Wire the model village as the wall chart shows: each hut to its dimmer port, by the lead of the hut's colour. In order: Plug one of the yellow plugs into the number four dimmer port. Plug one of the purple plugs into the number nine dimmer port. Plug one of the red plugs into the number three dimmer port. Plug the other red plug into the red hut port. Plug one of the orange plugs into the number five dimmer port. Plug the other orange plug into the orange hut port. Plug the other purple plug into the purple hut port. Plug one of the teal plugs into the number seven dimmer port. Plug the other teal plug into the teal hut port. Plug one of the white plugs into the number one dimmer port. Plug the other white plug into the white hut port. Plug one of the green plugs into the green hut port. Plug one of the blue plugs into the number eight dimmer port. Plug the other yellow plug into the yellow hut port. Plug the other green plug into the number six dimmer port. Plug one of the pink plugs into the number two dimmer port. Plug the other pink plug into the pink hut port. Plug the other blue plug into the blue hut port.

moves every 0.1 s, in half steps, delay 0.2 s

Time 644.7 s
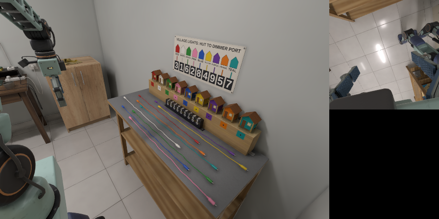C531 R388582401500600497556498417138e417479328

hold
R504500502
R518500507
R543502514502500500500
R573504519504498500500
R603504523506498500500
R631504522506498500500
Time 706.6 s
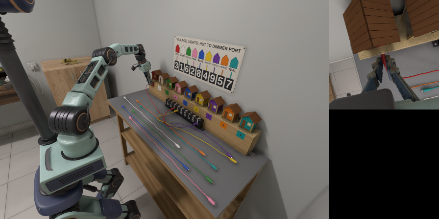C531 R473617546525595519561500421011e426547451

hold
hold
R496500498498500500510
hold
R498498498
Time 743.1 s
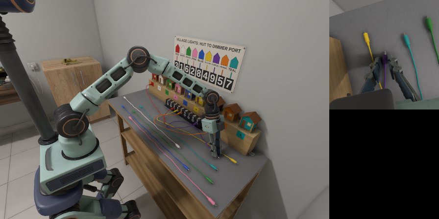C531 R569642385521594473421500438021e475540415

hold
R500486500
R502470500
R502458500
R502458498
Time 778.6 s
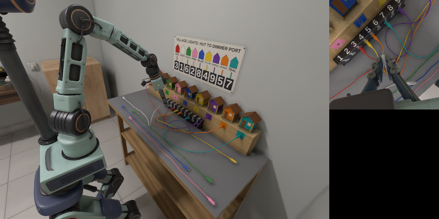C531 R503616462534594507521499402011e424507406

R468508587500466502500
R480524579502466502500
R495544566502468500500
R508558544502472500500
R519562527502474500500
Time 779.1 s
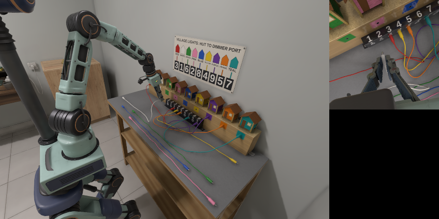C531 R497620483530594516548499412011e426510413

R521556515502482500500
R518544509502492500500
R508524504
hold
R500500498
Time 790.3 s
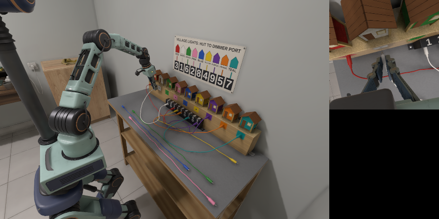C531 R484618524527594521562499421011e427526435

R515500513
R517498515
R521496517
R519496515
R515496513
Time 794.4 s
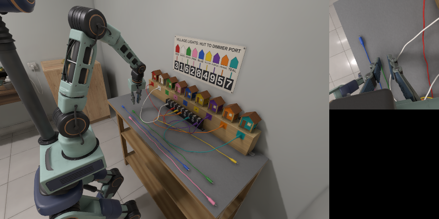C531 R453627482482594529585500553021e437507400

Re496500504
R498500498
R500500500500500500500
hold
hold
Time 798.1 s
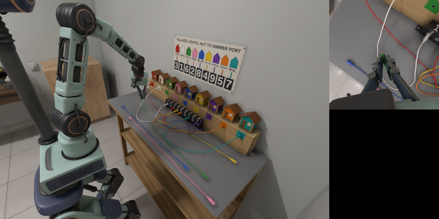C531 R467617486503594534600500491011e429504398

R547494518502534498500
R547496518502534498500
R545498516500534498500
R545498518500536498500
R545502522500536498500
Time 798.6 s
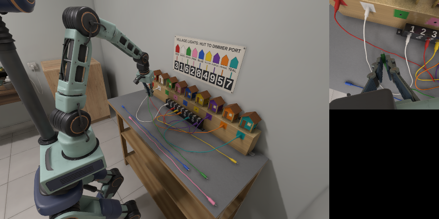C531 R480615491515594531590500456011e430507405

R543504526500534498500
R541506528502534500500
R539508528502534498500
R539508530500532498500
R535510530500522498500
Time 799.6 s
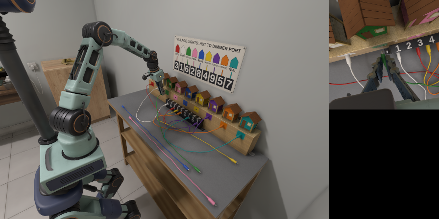C531 R499618504526594521561500421011e433518424

hold
R502498502
R506496506502500498500
R510498508
R512500511
R515500513
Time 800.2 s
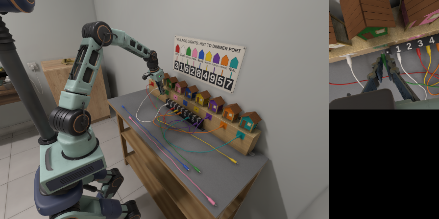C531 R499618504527594521562500421011e433518424

R517500513
R517496513
R521496515
R519496515
hold
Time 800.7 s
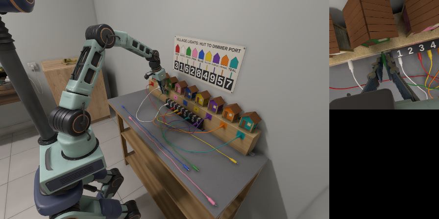C531 R502618506526594521562500421011e435521426

R504498502
R498500498
R496500496
hold
hold
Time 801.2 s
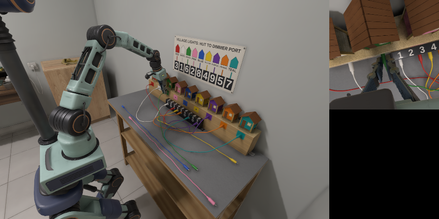C531 R503618507527594522562500421011e436521427

R498500496498500500510
hold
hold
R498500500
R496498500
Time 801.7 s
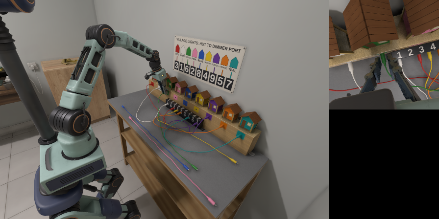C531 R503618507528594521562500421021e435521426

R488482493500502502500
R477468483500506500500
R456470466500514500500
R440482449500522500500
R445492431500526500500
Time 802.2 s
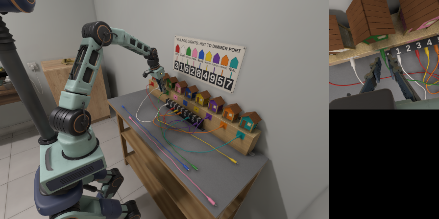C531 R497613503528594520557500418021e430516422

R460498418500528500500
R488502407498528500500
R513504402498530500500
R527506401498530502500
R531506401498530502500
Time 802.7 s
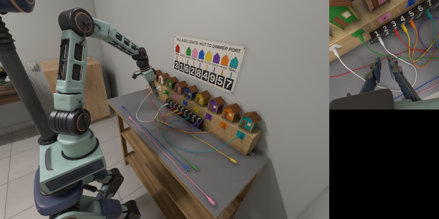C531 R489612480533594513534501406021e421507409

R533506401498530500500
R532506403498530500500
R532506403500530500500
R533506401498530500500
R533504401498530500500
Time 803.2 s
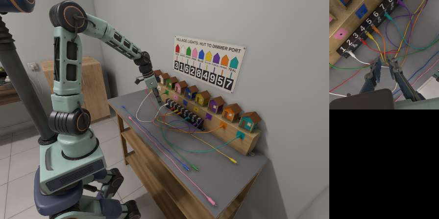C531 R497614456534594504509501400021e421504401

R533506401498530500500
R533506401500530500500
R535506401500530500500
R533506401498530500500
R532508405498530500500
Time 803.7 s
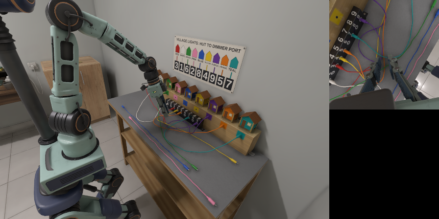C531 R507616426533594493478501402021e423502392

R530510409498528500500
R530512415498526500500
R530516419498526500500
R527518425500524498500e519508521
R527518429500522498500
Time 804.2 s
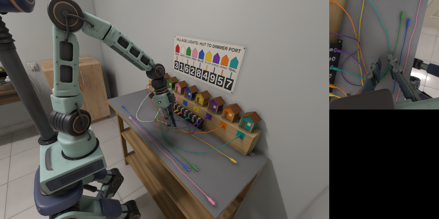C531 R514619404530594485456500410021e425502391

R525520435498520500500
R527522435498520500500
R525522435500520500500
R525520435500522500500
R525520435500522498500
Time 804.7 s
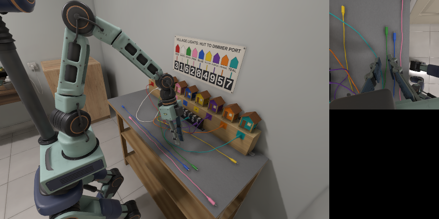C531 R522625385527594479439500421021e433505397

R525522435498520498500
R523520437498520500500
R522518447500516500500
R516514457500510500500
R509506474
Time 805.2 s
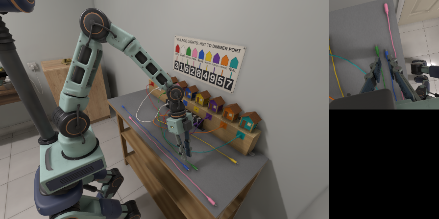C531 R529631367521594474423500436021e447510399

hold
hold
hold
R492518510500502500500
R485534517
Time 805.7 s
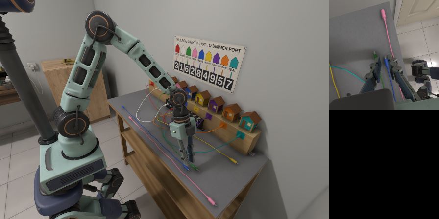C531 R530631364521594473422500437021e449511399

R487540517500502498500
R491536512500502498500
R496532504500502500500
R500524502
R500512500
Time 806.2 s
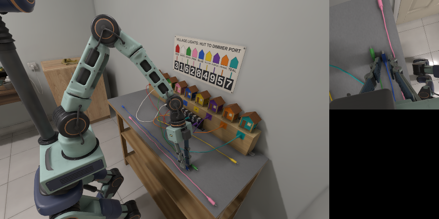C531 R528640367521594473421500439021e451514403

R498504500
hold
R500504500500500502490
R500504500500500502490
R498504500500500500490
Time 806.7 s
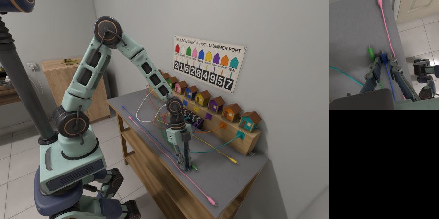C531 R528642367521594473421500439020e453515403

R496504498500500500486
hold
hold
hold
hold
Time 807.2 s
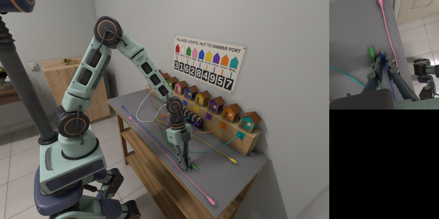C531 R528642367522594473421501439011e453515403

R498480500500494502500
R500456504500488502500
R507440516500478500500
R517440531500468500500
R522442539498466502500
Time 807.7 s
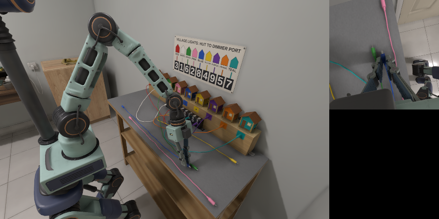C531 R528636368523594475425501434011e450512401

R522446545498464502500
R520452549500464500500
R520456553502464500500
R515466561500464502500
R511476567500466500500
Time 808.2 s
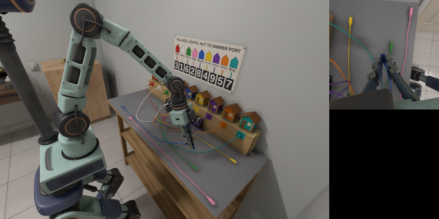C531 R533621379530594483451500413011e441506394

R503488570500466500500
R499496572502464500500
R497500572502464500500
R495502572502464500500
R495502572500464500500
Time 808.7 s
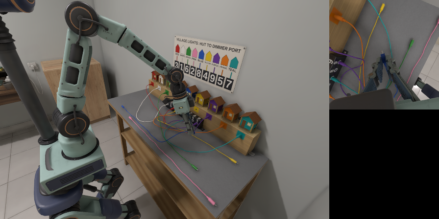C531 R535616400534594495486500401011e438505392

R497502572500464502500
R497502572502464502500
R497502572502464500500
R497504572502466500500
R499510570500466500500
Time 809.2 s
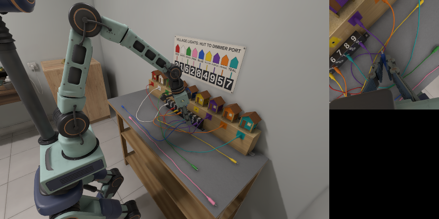C531 R534617420533594507521500402011e439506393

R505524564500464500500
R509540556502464500500
R516554541502464500500
R521562525502466500500
R519556515502476500500
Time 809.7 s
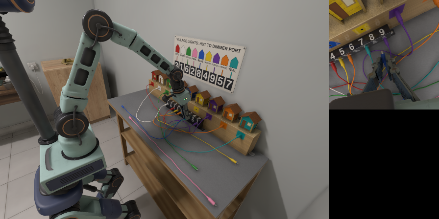C531 R536625436529594517552499415011e449510396

R514546511502488500500
R506524506
R502508500
hold
hold
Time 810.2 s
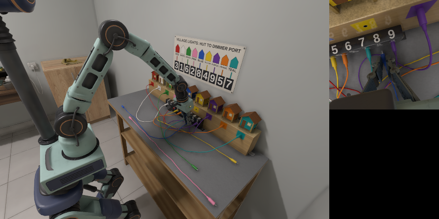C531 R539635439527594521562500421011e457515397

R504498504
R508496508
R510498510498502500500
R512498511
R513498513500500500500
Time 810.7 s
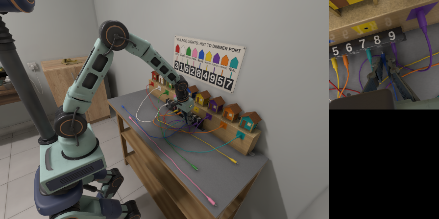C531 R540634440527594521561500421011e458516398

R517500513
R519498513
R521496515
R519496515
hold
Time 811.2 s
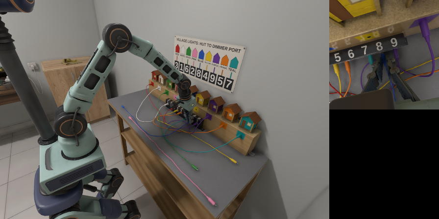C531 R543634442525595520561500421011e460518400

R504500502
R496500496
R496500496
R496500496
hold
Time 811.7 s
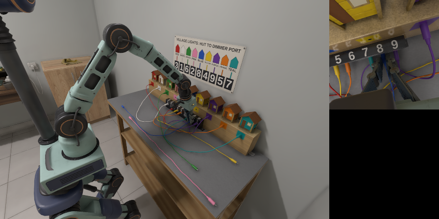C531 R544634443527594521561500421011e460517400

hold
R496500496500500502510
hold
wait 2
R496490496500502500500
R486470489500504500500
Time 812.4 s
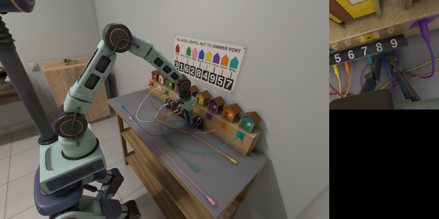C531 R543634442527594521561500421021e460517399

R475452481500512500500
R467442474498526500500
R470442465498534500500
R482446451500536500500
R503460440500536500500
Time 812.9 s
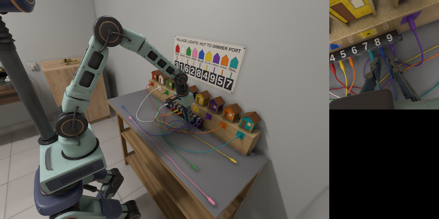C531 R538625438529594518553500415021e451512397

R527478437498536500500
R541494438498536500500
R549500436500536500500
R551500436500536500500
R551502438498536500500e527520521
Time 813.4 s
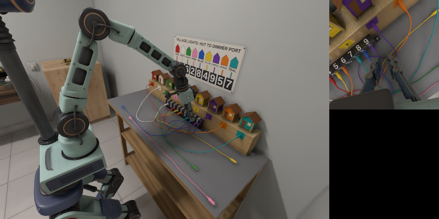C531 R541616423533594507521500402021e444508396

R551502438498536498500e529522523
R551502440500534498500
R551500438500536498500
R551502438498536500500
R551502440498534500500
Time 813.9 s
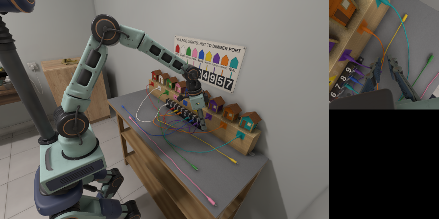C531 R555616406534594496488500401021e453513400

R551502438500536498500
R551502436500536498500
R553502438498536498500
R555510442498536498500
R554522448500534498500
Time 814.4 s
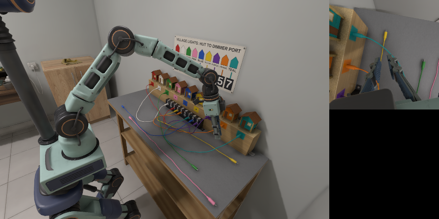C531 R570617387529594484452500412021e468525403

R554536456500534498500
R554548468500536498500
R545552480498530498500
R535548490498520498500
R520534497500512498500
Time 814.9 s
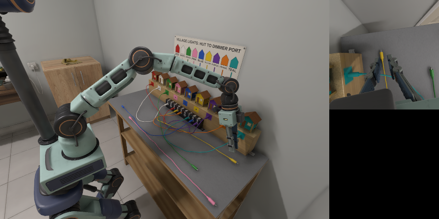C531 R584624376523594476427500432021e482541402

hold
hold
hold
hold
R496520506500494500500
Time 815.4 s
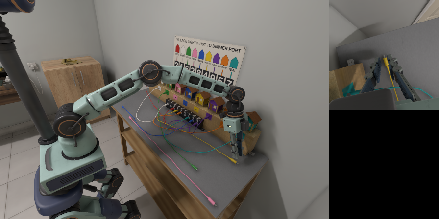C531 R588631374520594473420500440021e488550401

R491540512500488500500
R494544510500490500500
R496536504
R498526500
R500520500
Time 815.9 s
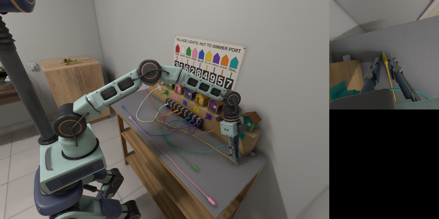C531 R587638376522594474424500435021e488550402

hold
R500508500
R500508500500500500479
hold
hold
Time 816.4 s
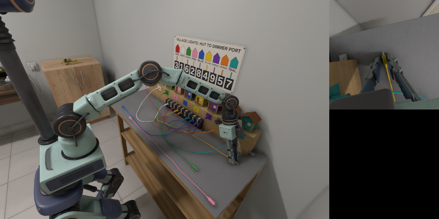C531 R587641376522594474424500435021e488551403

hold
hold
hold
hold
hold
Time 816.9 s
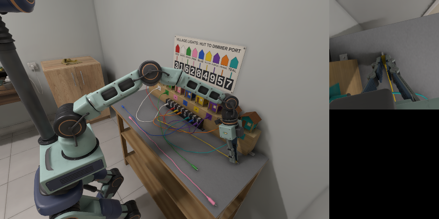C531 R587642376523594474424501435011e488551403

R498506498500500502510
R498506498500500502506
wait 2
R498506502
R494504504
R494504506
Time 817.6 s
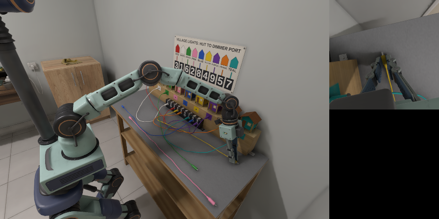C531 R587642376523594475424501435016e488551403

R496506506
R498508504
R498508504500500502483
hold
hold
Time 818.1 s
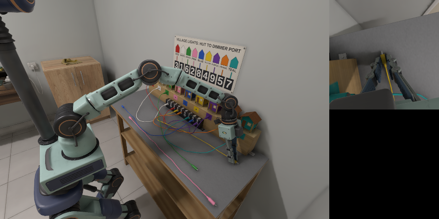C531 R587641377523594474424501435017e487550403

hold
hold
hold
hold
hold
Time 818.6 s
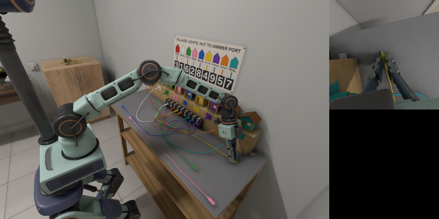C531 R587642377523594474424501435011e487551403

R496480500500494502500
R496452500500488502500
R498422498500480500500
R498412498500472500500
R498404498500468502500
R494406500500466502500
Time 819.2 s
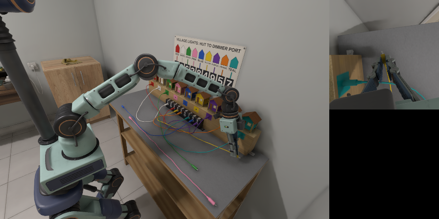C531 R586627377526594478435501424011e483541400

R473418513500464502500
R449434530500464500500
R428460545500464500500
R416482548500464502500
R412494552500464504500
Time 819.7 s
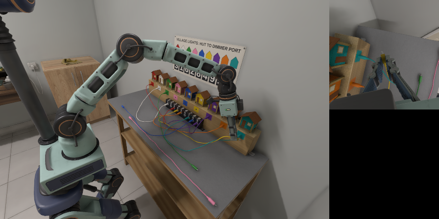C531 R576608383533594488464500407011e468522396

R411494554500464502500
R415496558500464502500
R421500560500464504500
R431506569500464504500
R440512579502464502500
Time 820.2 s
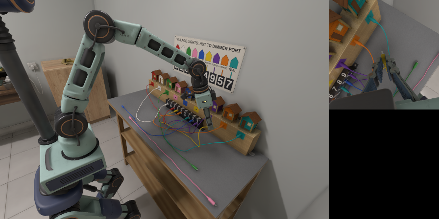C531 R554606396535594498495500400011e451510392

R448516588502464502500
R456520590500462502500
R460522590500464502500
R462522590502464502500
R474520587502464500500e505508520
